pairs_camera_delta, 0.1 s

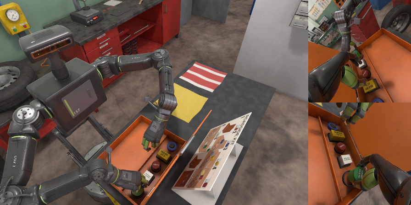R -80 370 827, 14 73 67, 99 -13 -6, 43, tips 15 17 124, 24 73 125, 7 76 125, -10 43 56, -22 42 51. L -9 189 875, 5 69 72, 61 -60 52, 49, tips 15 -15 124, 24 -79 125, 6 -79 125, -10 -40 66, -22 -39 59. Base. Camera 932, -5 -68 -73

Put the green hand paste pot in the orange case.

R: position x=-1 y=+10 z=+12 rotation rx=+0.0 ry=-0.1 rz=+0.1 grip=-15 thumb thumb_x=+3 thumb_y=+36 thumb_z=-11 index index_x=-2 index_y=-17 index_z=-4 middle middle_x=-1 middle_y=-19 middle_z=-6 ring ring_x=+0 ring_y=-1 ring_z=+0 little little_x=+1 little_y=+0 little_z=+0 | L: position x=+0 y=+0 z=+0 thumb thumb_x=+0 thumb_y=+0 thumb_z=+0 index index_x=+0 index_y=+0 index_z=+0 middle middle_x=+0 middle_y=-1 middle_z=+0 ring ring_x=+0 ring_y=+0 ring_z=-1 little little_x=+0 little_y=+0 little_z=+0 | base forward=+0 left=+0 turn_left=+0.0
